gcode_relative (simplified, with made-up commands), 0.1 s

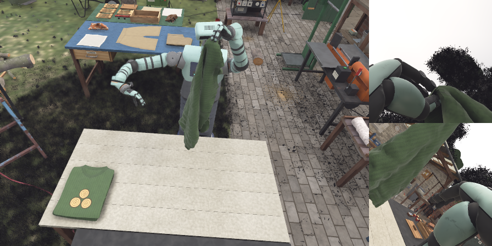R 528 -344 396, 34 51 -79, 42 67 61, 81, tips 13 -11 103, 18 88 105, 3 89 106. L 596 56 897, 88 -35 -33, -30 13 -94, 0, tips 15 -38 101, 18 -51 106, 2 -49 104. Base. Camera 1543 66 1372, -68 -8 -73, -17 99 4

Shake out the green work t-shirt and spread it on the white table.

T1 G91 G1 X3.1 Y-0.4 Z-1.6 A0.0 B0.2 C0.0 S80.6
T2 G91 G1 X4.0 Y-0.2 Z-1.4
M100 (base) 21.7 -1.3 1.4
